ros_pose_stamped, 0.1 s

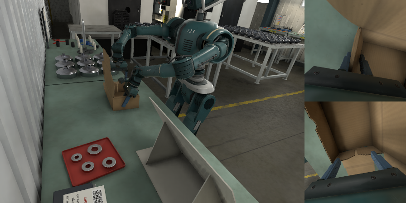R 484 -134 940, 1 1 -100, 100 -5 1, 92. L 513 73 886, 42 -3 -91, -5 -100 1, 27. Base. Camera 810 992 1454, -41 -77 -49, -90 42 9
right_pose: {position: {x: 0.4838, y: -0.1345, z: 0.9404}, orientation: {x: -0.725, y: -0.688, z: -0.007, w: 0.001}}
right_gripper: {position: 0.0920}
left_pose: {position: {x: 0.5127, y: 0.0726, z: 0.8862}, orientation: {x: 0.976, y: -0.022, z: 0.217, w: 0.008}}
left_gripper: {position: 0.0268}
base: {forward: 0.0000, left: 0.0000, turn_left: 0.000}

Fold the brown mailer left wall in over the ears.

right_pose: {position: {x: 0.4839, y: -0.1354, z: 0.9234}, orientation: {x: -0.725, y: -0.688, z: -0.001, w: 0.001}}
right_gripper: {position: 0.0921}
left_pose: {position: {x: 0.5183, y: 0.0798, z: 0.8851}, orientation: {x: 0.975, y: -0.023, z: 0.221, w: 0.004}}
left_gripper: {position: 0.0168}
base: {forward: 0.0000, left: 0.0000, turn_left: -0.001}
